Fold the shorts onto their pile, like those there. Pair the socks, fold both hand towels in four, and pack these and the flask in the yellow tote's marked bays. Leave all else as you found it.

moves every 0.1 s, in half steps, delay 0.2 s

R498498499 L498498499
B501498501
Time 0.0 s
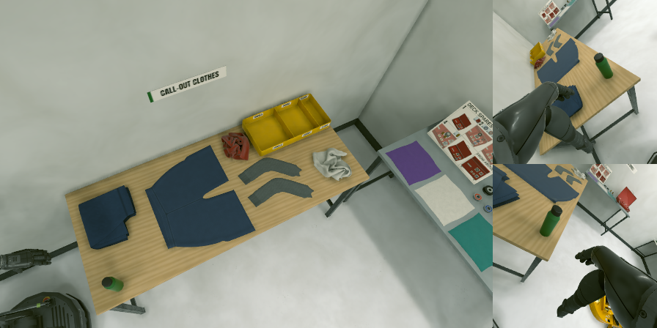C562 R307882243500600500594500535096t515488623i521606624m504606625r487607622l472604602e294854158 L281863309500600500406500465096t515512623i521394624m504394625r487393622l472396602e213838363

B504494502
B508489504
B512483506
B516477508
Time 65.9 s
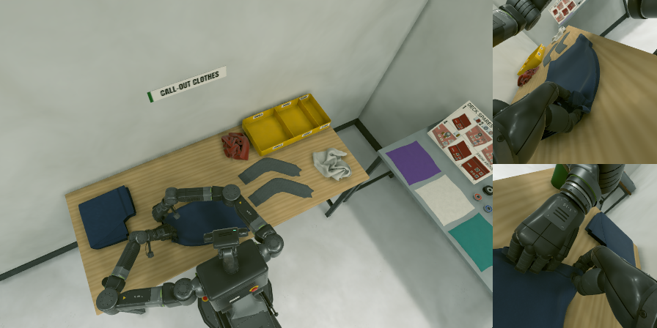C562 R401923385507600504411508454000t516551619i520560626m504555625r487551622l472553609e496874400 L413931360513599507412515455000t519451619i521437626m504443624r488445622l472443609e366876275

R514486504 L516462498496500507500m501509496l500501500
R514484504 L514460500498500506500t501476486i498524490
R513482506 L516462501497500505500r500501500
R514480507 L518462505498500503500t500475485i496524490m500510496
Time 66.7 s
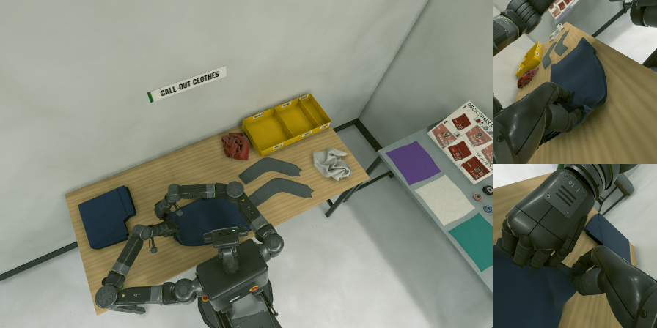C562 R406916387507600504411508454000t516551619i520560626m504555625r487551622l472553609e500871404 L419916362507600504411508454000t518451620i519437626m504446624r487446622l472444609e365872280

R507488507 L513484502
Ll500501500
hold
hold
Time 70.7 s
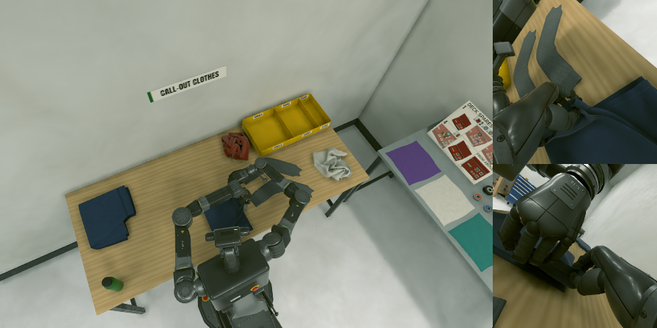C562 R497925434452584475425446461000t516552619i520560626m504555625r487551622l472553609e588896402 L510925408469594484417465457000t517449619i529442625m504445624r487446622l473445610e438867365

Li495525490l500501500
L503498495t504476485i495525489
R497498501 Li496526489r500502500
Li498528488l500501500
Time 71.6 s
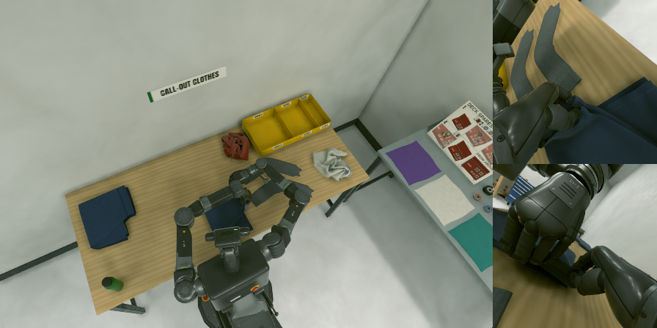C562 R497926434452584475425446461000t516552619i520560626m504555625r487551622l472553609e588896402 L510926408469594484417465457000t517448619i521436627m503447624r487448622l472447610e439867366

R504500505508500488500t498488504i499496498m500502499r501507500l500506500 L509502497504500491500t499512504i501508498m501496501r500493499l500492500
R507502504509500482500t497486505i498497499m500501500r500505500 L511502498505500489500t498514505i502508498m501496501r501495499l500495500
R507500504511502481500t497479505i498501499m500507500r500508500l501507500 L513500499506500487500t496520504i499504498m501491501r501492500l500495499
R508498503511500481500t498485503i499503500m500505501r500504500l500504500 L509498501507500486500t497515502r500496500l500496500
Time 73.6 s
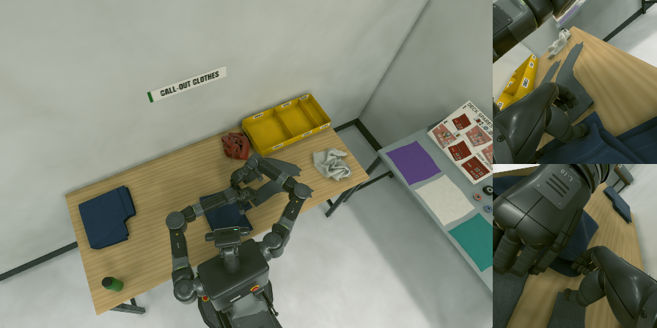C562 R509927441510599505412511455047t514516624i521577625m504578625r487578622l472580609e585883407 L523927414511599505412512455046t515483625i521423626m504423625r487422621l472420609e428880363

hold
L499498497
hold
hold
R497496498
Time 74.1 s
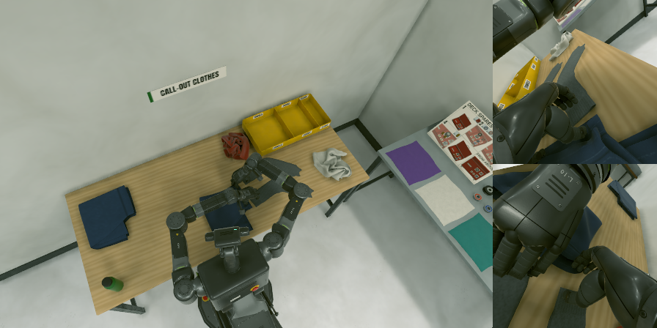C562 R510927441513599506412514455050t514514624i521579625m504579625r487580622l472581609e585883407 L524927414512599506412514455049t514485625i521421626m504421625r487420621l472418609e428880363

R496498495 L498496496
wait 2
R499494497 L498496496
R499480497 L498482496
R499462497 L499462494
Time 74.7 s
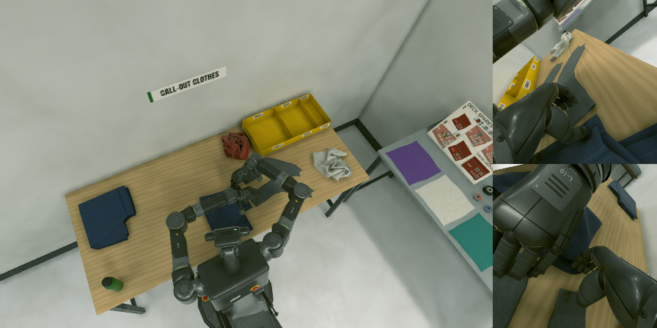C562 R510927441513599506412514455050t514514624i521579625m504579625r487580622l472581609e585883407 L524927414512599506412514455049t514485625i521421626m504421625r487420621l472418609e428880363

R499446497 L499446494
R503436495 L496438495
R510430492500502500500e504472501 L481432489500498500500
R515430488e511470498 L461430483500496500500e462442489
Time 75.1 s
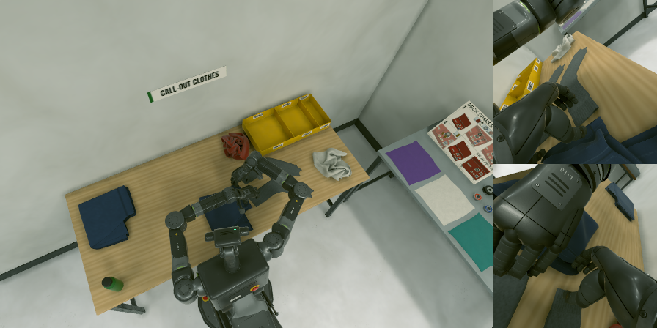C562 R510917441513599506412514455050t514514624i521579625m504579625r487580622l472581609e585880408 L523917414512599506412514455049t514485625i521421626m504421625r487420621l472418609e427875364

R518432481501502498500 L439430476e444432480
R521438476501504498500 L425436472500498500500e431450471
R520448473500504500500 L421448471500498500500e434470469
R521458468t501498500i500503500m500503500r500502500l500503500 L420458473498496499500t500502500i500498500m500498500r500498500l500498500
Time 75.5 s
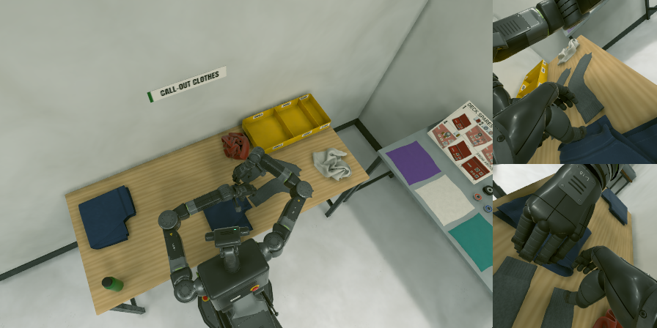C562 R513905438513599507411515456050t514514624i521579625m504579625r487580622l472581609e588874406 L514904410512599507413514453049t515485625i521421626m504421625r487420621l472418609e415863359

R518466462500502500500 L423468475t500503500r500497500l500497500
R517474453499504497500t500498500 L422476477500498500500r500499500l500499500
R512476443499504497500t500497500i500503500m500503500r500503500l501503500 L420478480501496498500t501504500i500497500m500497500r500497500l500497500
R508478433501504498500i500502500m500502500 L417480484t501502500i500498500m500498500r500498500l500498500
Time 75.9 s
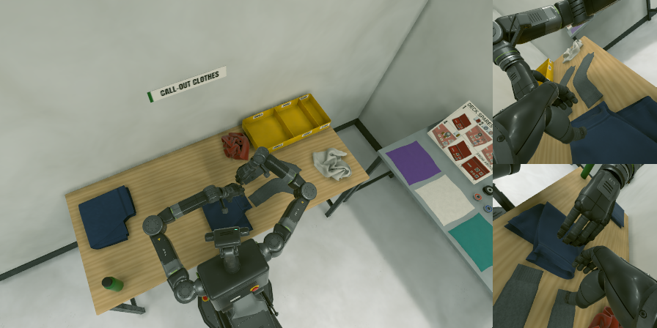C562 R518896430514599506410515459055t515512624i521582625m504582625r487582622l472584609e593872403 L495896405513599508414515451054t514487625i521419626m504419625r487418621l472416609e401862351

R508482423501504498500t500495500i500504500m500504500r500504500l500504500 L413482486501496498500t500504500i500495500m500495500r500495500l501499500e443506452
R507486418t500498500i500502500m500502500r500502500l500501500 L413486486i500497500m500497500r500497500l500498500e447504450
R503488416499502497500t500496500i500504500m500504500r500504500l500502500 L417488488501498498500t500505500i500496500m500496500r500496500l501498500e453508452
R501490419499502497500t500498500i500502500m500502500r500502500 L423492490t500503500l500496499
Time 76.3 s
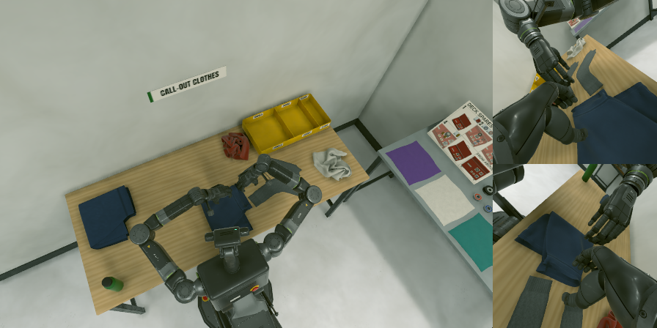C562 R520893417515599507409516461062t515509624i521585625m504585625r487585622l472589609e599871398 L480893402514599509416516449061t515491625i521415626m504415625r487415621l473414609e388863340

R502494432501502498500t500496500i500503500m500503500r500503500l500503499 L436496491498498499500t500503500i500497500m500497500r500497500l500496499
R501496448500502500500 L451496494500498500500l500498499
R501498469 L473496497500498500500l500499500
hold
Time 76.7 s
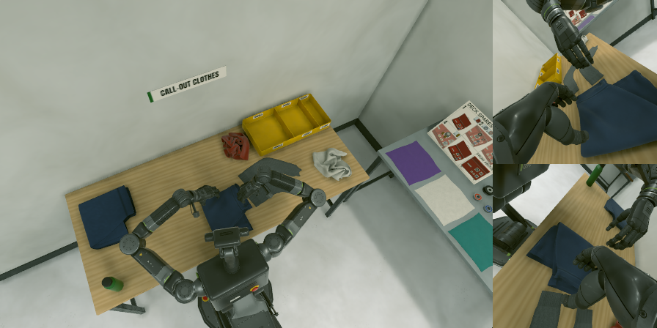C562 R521892402516598508409518462068t515505624i521588625m504588625r487589622l473590609e603870395 L465892400515598509416517448068t515495625i521412626m504412625r487411621l472409608e381866332

R499498497
hold
R496498495t500501500l500499500 L498500496l500501500
R484498484 L494504498t500497500i500501500m500501500
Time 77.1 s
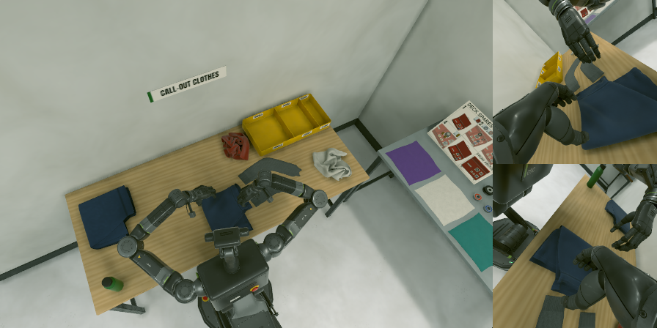C562 R521892399516598507409517463070t515504624i521589625m504589625r487589622l472591609e603870395 L463892400515598509417517447069t515495625i521411626m504411625r487410621l472408608e381866332

R471500471r500498500l500499500 L491508503500502500500t500499500m500502500r500502500l500501500
R456504458501498498500t500506500i500497500m500498500 L487514508500504500500t500496500i500502500
R444508451500496500500t500502500i500498500l499502499e454496537 L484518509t501486500i500507500m500504500r500503500l500502501
R435514442500494500500t500506500i500496500m500498500r500498500l499502499e446492541 L482526509500504500500t500501500i500499500m500501500
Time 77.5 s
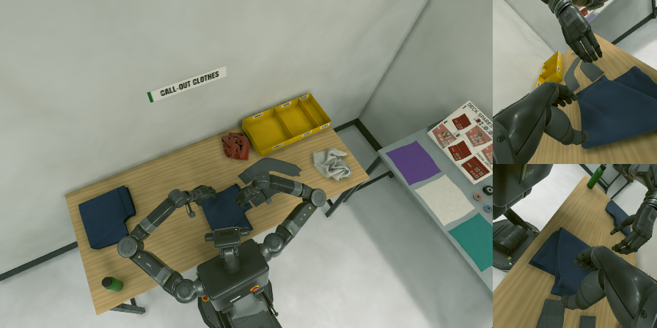C562 R517892396516598507409518463069t515505624i521589625m504589625r487588622l473586610e599870399 L462893401515599509416517448067t515494625i521412626m504412625r487411621l473410609e381867332

R432520440t501515499i500492500m500495500r500497500l499501499 L481530511501504498500t500492499i500505499m500505499r500503500l500504500
R433526441500496500500t500501500i500499500m500499500l499501499 L483534511501504498500t500504500i500501500m500502500l500503500
R437532444500496500500t500507500i500495500m500496500r500496500l499500499 L484536509500504500500t500501500i500501500m500502500r500503500l500501500
R441534449499496502500t499495500i501500500l499502499 L487536508500506500500t500502500i500501500m500501500l500501500
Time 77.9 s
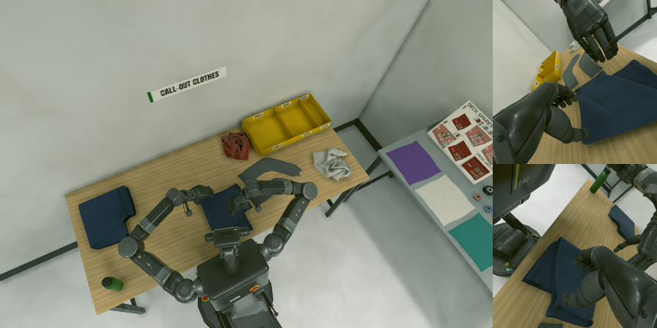C562 R503896384517598508410519460052t516517624i521582625m504585625r487585622l473584611e585869408 L458899404515598509415518451055t515486625i521417625m504416625r487415621l473414609e380872331

R443538452499494502500t500498500i500498500l499506498 L490538508502506501500t500498500i500503500m500503500r500503500l500503500e502520501
R445540456t500497500m500497500r500498500l500498499 L493542507502504501500t500496500i500502500m500501500e502518501
R448542458502496501500m500498500l500499499 L494542506500504500500t501486499i500507500m500504500r500502500
R451548462l499502499 L495546504t500498500i500502500m500501500
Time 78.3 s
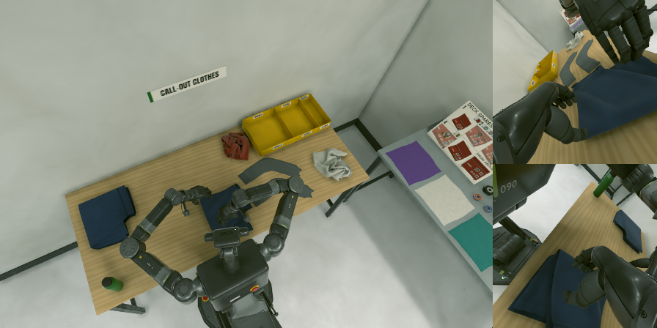C562 R491904374517598508412518456053t515513624i521581625m504582625r487582622l473583611e569871415 L455908406515598508413517454054t515487625i521418625m504419625r487418621l473416609e381877332

R453556466l499505498 L495548504t500504500i500499500
R459560471l499505498 L498548503t499507500
R466558475l499504498e458532501 L499544502
R474550481l499504498e471526500 L500536500
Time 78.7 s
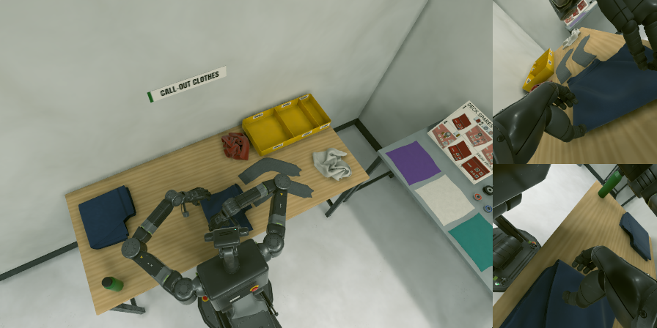C562 R480915367517598508413519455053t515513624i521580625m504580625r487581622l474579612e555877417 L454918407516598508412518455049t515485625i521420625m504420625r487419621l473417609e381883332

R483538486l499504498 L501526498
R492520494l499504498 L501514498
Rl499504498
R501498498l499504498
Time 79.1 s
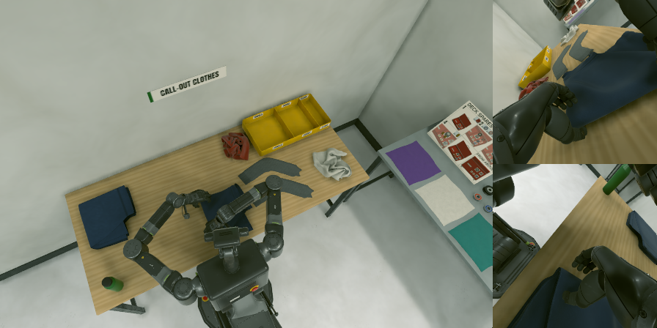C562 R475925363517598508413519455053t515513624i521580625m504580625r487581622l474580611e550882417 L454925408516598508412518455052t515487624i521419625m504420625r487419621l473417609e382886331

Rl499503498
Rl499503498
Rl499503498
Rl499504498
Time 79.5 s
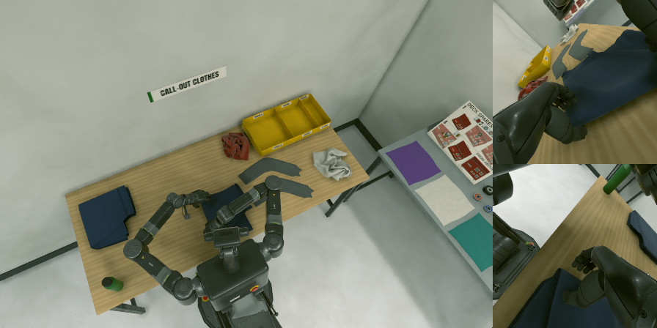C562 R475926363516598508412518455053t515513624i521580625m504580625r487581622l474579612e550882417 L454926408516598508412518455052t515487624i521419625m504420625r487419621l473417609e382886331

R503498499l499504498
Rl499504498
Rl499504498
Rl499504498
Rl499503498
R500504500l499503498 L500502500
R499510502l499503498 L502510501
R498516503l499504498 L503516499
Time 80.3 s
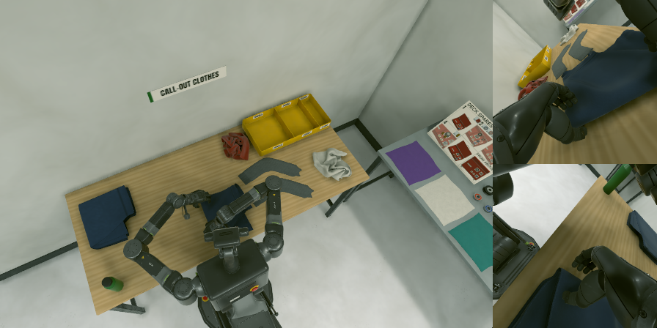C562 R475926364516598508412518455053t515513624i521580625m504580625r487581622l474580612e550882417 L454926408516598508412518455052t515487624i521419625m504420625r487419621l473417609e382886331

R498518503l499504498 L501518498
R499518502l499504498 L500518500
R499518502l499504498 L500518500
R499514502l499503498 L501514498
